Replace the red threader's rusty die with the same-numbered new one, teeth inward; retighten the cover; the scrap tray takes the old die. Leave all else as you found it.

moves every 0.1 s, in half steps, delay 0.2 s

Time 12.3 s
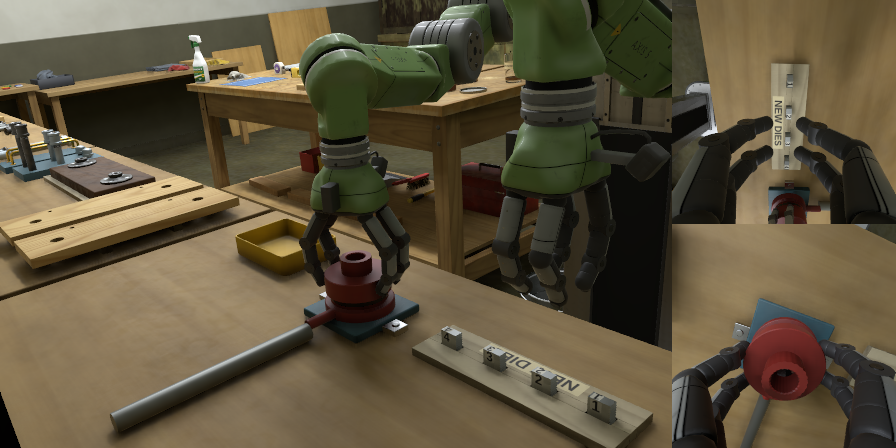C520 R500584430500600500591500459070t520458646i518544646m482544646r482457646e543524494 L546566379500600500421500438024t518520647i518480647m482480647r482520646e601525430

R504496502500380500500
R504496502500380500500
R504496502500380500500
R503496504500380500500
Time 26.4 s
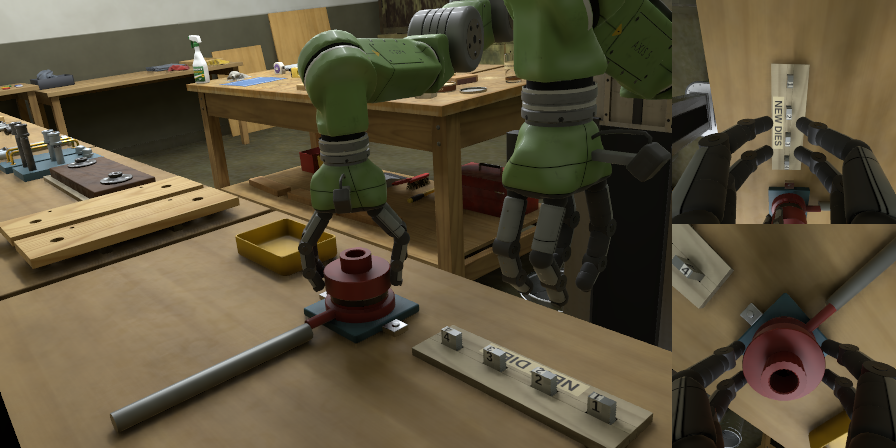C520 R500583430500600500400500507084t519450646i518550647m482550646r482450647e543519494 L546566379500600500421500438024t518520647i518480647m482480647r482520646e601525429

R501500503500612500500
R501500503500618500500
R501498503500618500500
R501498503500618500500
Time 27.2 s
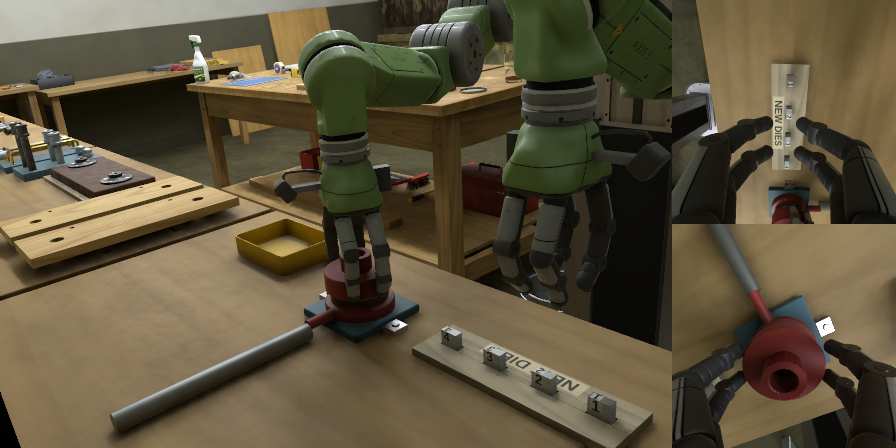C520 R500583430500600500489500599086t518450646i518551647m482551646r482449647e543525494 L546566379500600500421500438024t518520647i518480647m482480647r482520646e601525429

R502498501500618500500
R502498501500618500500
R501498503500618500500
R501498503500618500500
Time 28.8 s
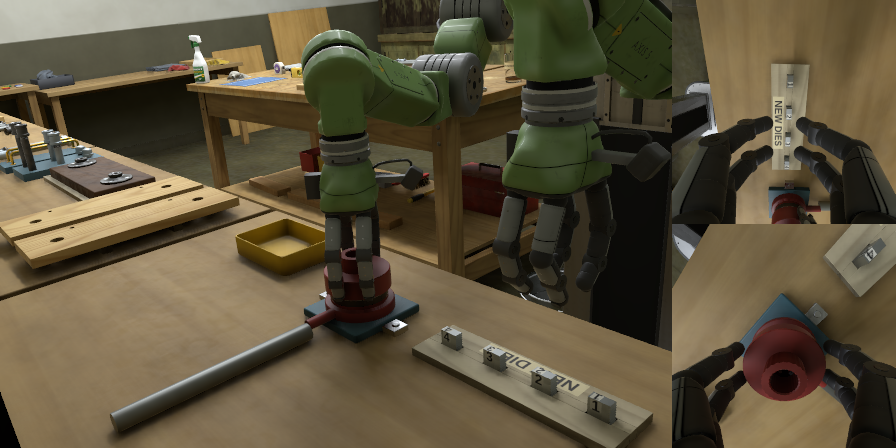C520 R500583430500600500482500402083t518451646i518550647m482549646r482451647e542536493 L546566379500600500421500438024t518520647i518480647m482480647r482520646e601525430

Rt500515498i500472495m500471495r500528495
Rt500533493i500450484m500449484r500550484
Rt500543487i500439473m500438473r500561473
R501498503500498500500r500561473
R501498503500466500500
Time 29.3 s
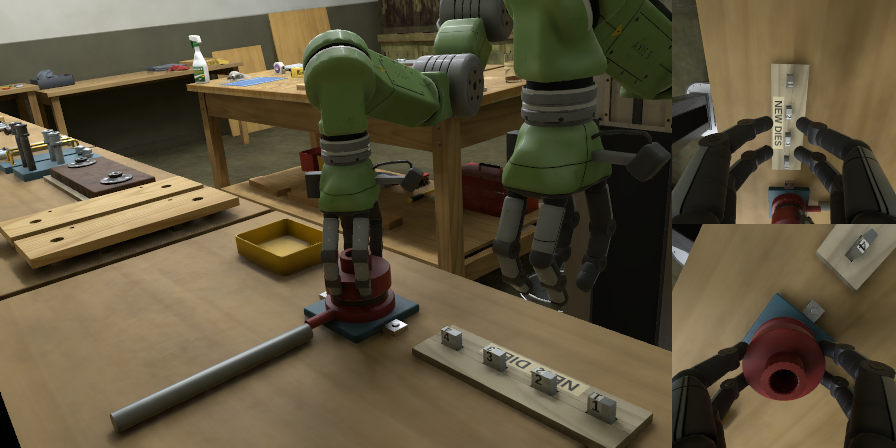C520 R500583430500600500479500402071t518456646i518543646m482543646r482456646e542536493 L546566379500600500421500438024t518520647i518480647m482480647r482520646e601525430

R501498503500418500500i500441474
R501498503500390500500m500441474r500560474
R501498503500384500500t499540488
R501498503500384500500
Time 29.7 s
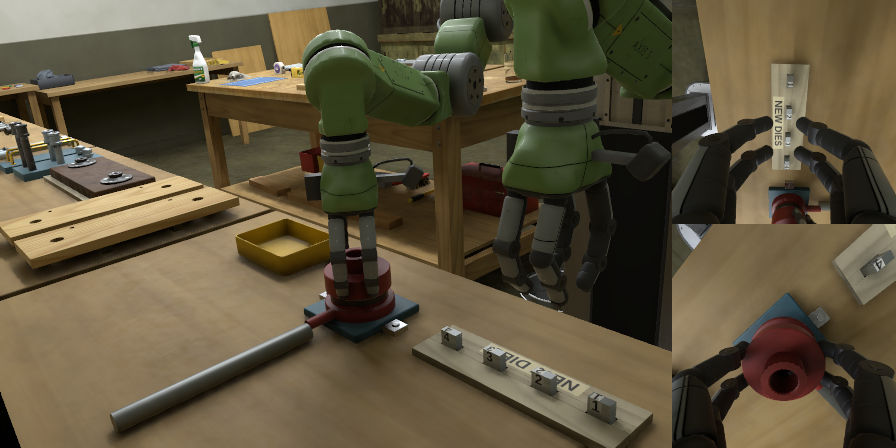C520 R500583430500600500497500400070t519457646i518543646m482543646r482457646e542536493 L546566379500600500421500438024t518520647i518480647m482480647r482520646e601525430

R501498503500382500500
R501498503500382500500
R501498503500384500500
R501498503500382500500
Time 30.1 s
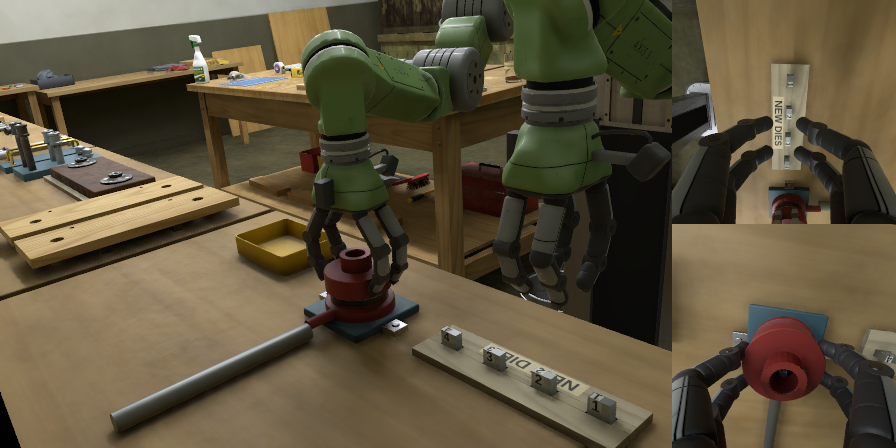C520 R500583430500600500581500442070t519457646i518543646m482543646r482457646e542534494 L546566379500600500421500438024t518520647i518480647m482480647r482520646e601525430

R501498503500382500500i500442475r500559474
R502498501500384500500
R502498501499384502500
R501498503499382502500
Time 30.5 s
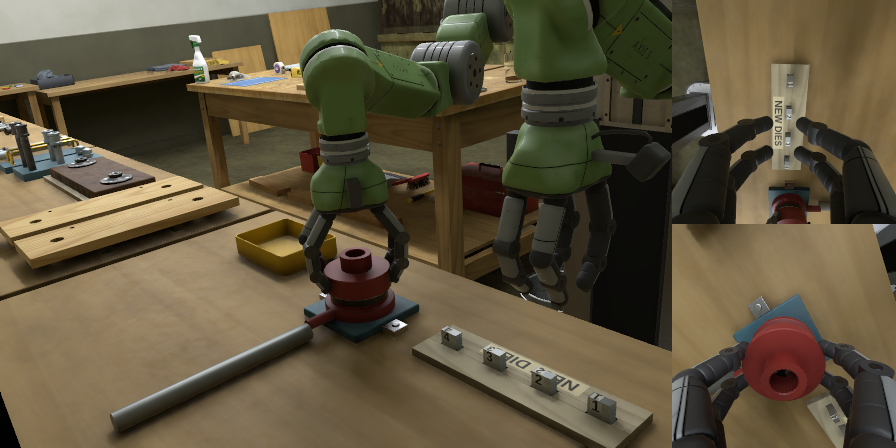C520 R500583430500600500597500525070t519457646i518543646m482543646r482457646e542531494 L546566379500600500421500438024t518520647i518480647m482480647r482520646e601525430

R501498503500382500500
R502498501500384500500
R502498501499384502500
R501498503499382502500
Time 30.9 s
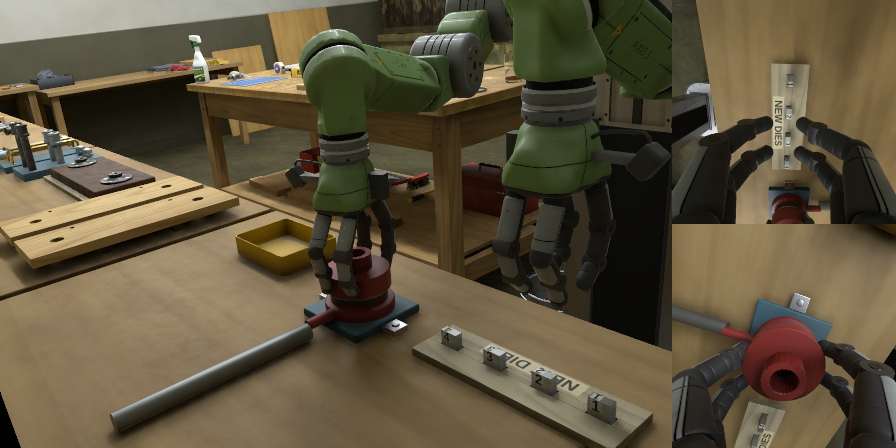C520 R500583430500600500543500590070t519457646i518543646m482543646r482457646e542528494 L546566379500600500421500438024t518520647i518480647m482480647r482520646e601525429

R501498503500384500500
R502498501500384500500
R501498503498382499500
R501498503498382499500
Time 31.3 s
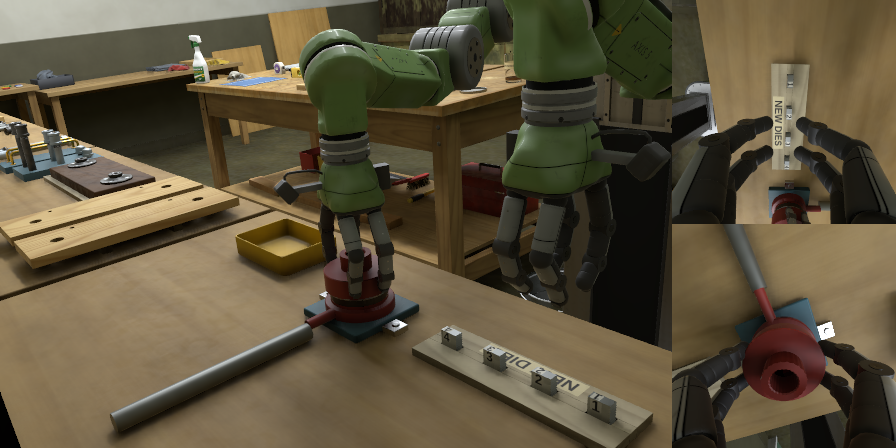C520 R500583430500600500458500591070t519457646i518543646m482543646r482457646e543525494 L546566379500600500421500438024t518520647i518480647m482480647r482520646e601525430

R501498503499384502500
R502494501499418502500
R502486501500466500500
R501484503
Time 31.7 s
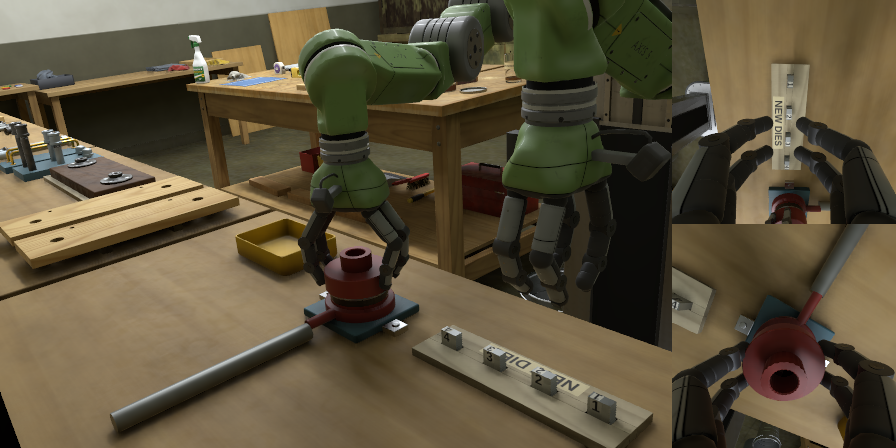C520 R500583430500600500403500526070t519457646i518543646m482543646r482457646e543523494 L546566379500600500421500438024t518520647i518480647m482480647r482520646e601525429

hold
hold
R501496503500500500500
hold
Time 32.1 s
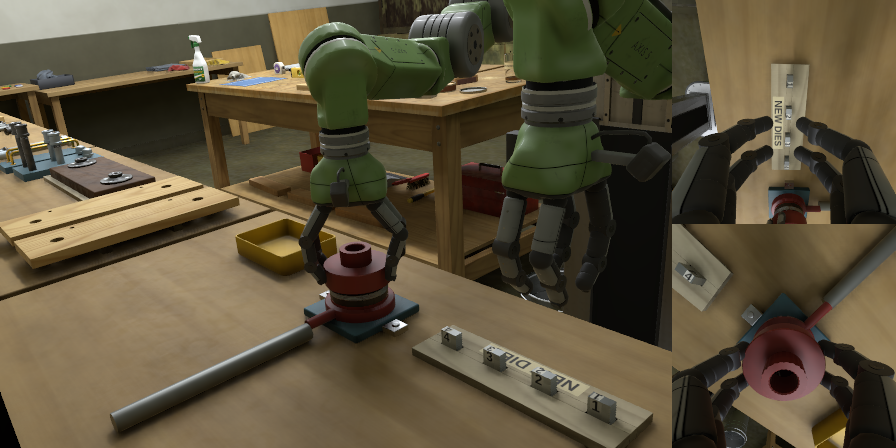C520 R500581430500600500401500511070t519457646i518543646m482543646r482457646e543521494 L546566379500600500421500438024t518520647i518480647m482480647r482520646e601525430

hold
R501484503
R499464502498502499500
R484454510498514499500
R462462524500530500500
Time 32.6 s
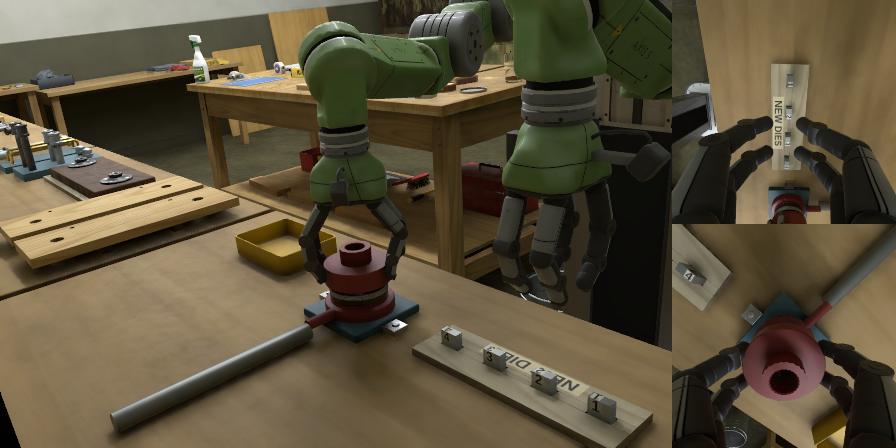C520 R500580430500600500401500511070t519457646i518543646m482543646r482457646e543521494 L546566379500600500421500438024t518520647i518480647m482480647r482520646e601525430

R438478537500548500500
R418496548500564500500e462480506 Le498502499
R406506553500574500500
R406508553500576500500
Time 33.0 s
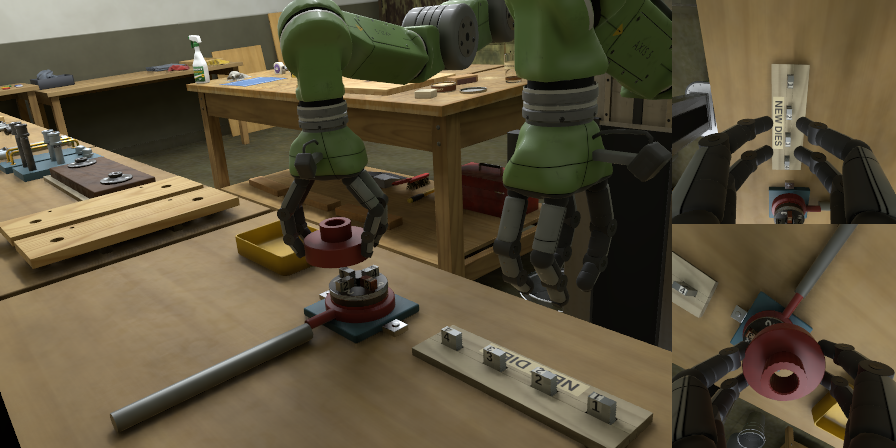C520 R495573433500600500404500526070t519457646i518543646m482543646r482457646e539518495 L546566379500600500421500438024t518520647i518480647m482480647r482520646e601525430

R406508555500576500500
R406504555501574503500
R407506556501574503500
R406506553499576502500
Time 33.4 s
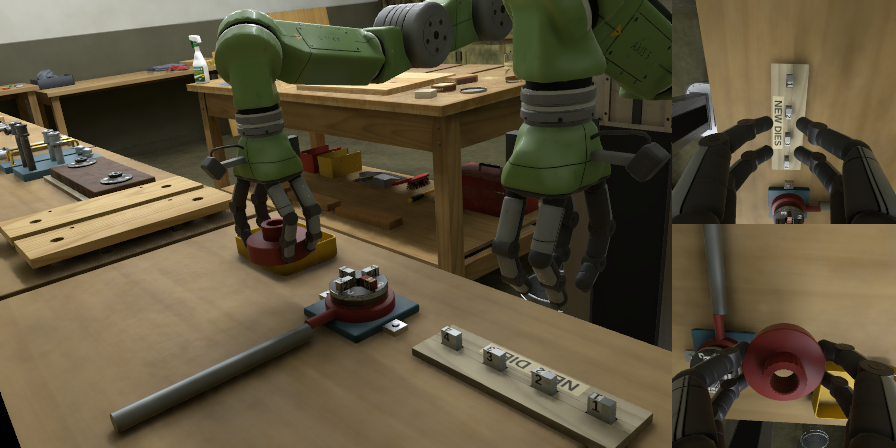C520 R474575444501600500431501573070t519457646i518543646m482543646r482457646e529516497 L546566379500600500421500438024t518520647i518480647m482480647r482520646e601525430

R410508551499572502500i501442475m501441474r501559474
R418514548500566500500i501442475m501441474r501559474
R442532535502548501500i501442475m501441474r501559474
R469552519501524503500i501442475m501441474r501559474
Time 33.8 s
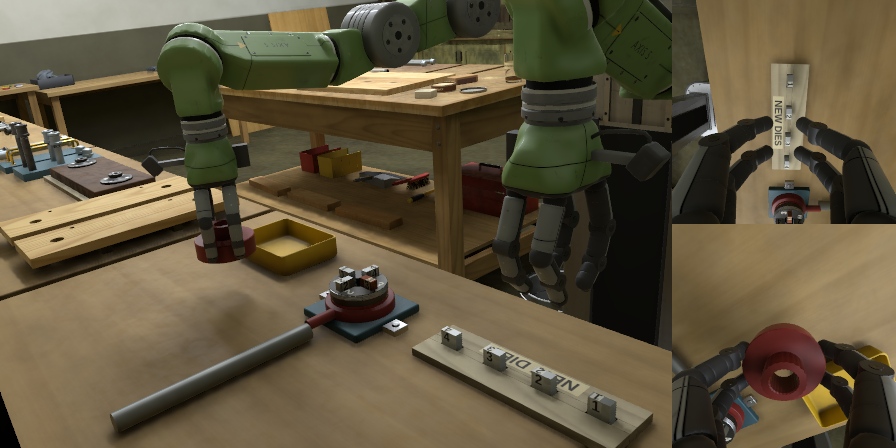C520 R451578456501600499487501599070t519457646i518543646m482543646r482457646e516515498 L546566379500600500421500438024t518520647i518480647m482480647r482520646e601525430

R492556507499510502500i501442475m501441475r501559475
R502546501i501442475m501441474r501559474
R505532498i501442475m501441474r501559474
R504524500t499536490i501446479m501446479r501555479
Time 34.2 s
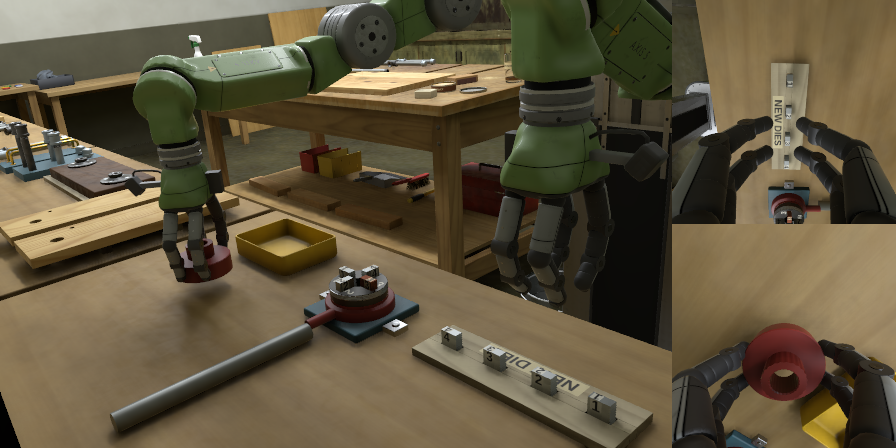C520 R442588461501600500512500599070t519457646i518543646m482543646r482457646e509515499 L546566379500600500421500438024t518520647i518480647m482480647r482520646e601525430

R504514502t500517498i501473496m501473496r501527496
Rt500499500i500500501m500500501r500500501
Ri500501500m500501500r500499500
Rt500499500i500501500m500501500r500499500
